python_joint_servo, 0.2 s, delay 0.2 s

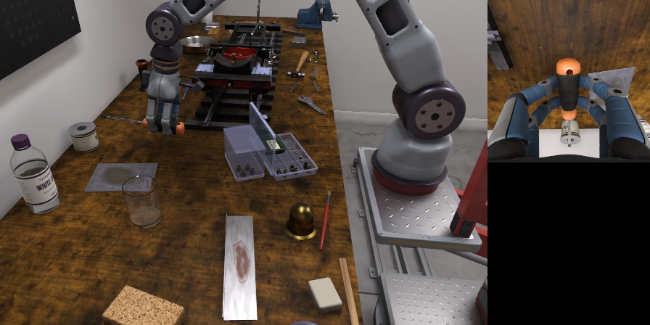R joints -1 30 97 0 44 -89, 898 12 83, 16 0 -99, 0 100 0, 25, tips 18 -21 146, 18 20 145, -18 18 145, -18 -19 146. Torso joints 394. Camera 596 816 550, 10 -82 -57, -99 -12 0
arm.servo_j([-0.022, 0.518, 1.691, -0.007, 0.774, -1.545])
arm.gripper.move(0.025)
arm.move_thumb(0.018, -0.021, 0.146)
arm.move_index(0.018, 0.020, 0.145)
arm.move_middle(-0.018, 0.018, 0.145)
arm.move_ring(-0.018, -0.019, 0.146)
torso.move(0.394)

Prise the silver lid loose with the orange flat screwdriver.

arm.servo_j([-0.023, 0.580, 1.691, -0.006, 0.708, -1.548])
arm.gripper.move(0.010)
arm.move_thumb(0.018, 0.018, 0.122)
arm.move_index(0.018, -0.031, 0.109)
arm.move_middle(-0.018, -0.031, 0.109)
arm.move_ring(-0.018, 0.032, 0.107)
